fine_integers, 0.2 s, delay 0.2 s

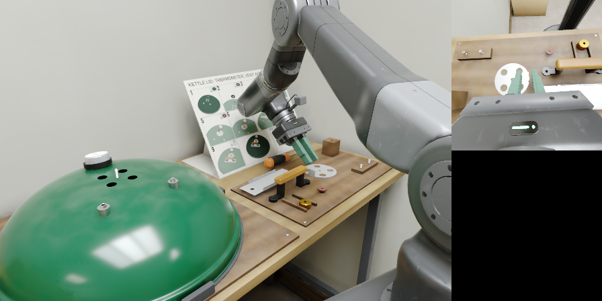R 590 -222 49, -67 -21 -71, -31 95 1, 21. Camera -78 359 410, 84 -40 -36, -44 -90 -2
58984,-22186,4939,3788,-23375,1443,2061

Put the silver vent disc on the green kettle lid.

58964,-22150,4627,3845,-23382,1490,2061
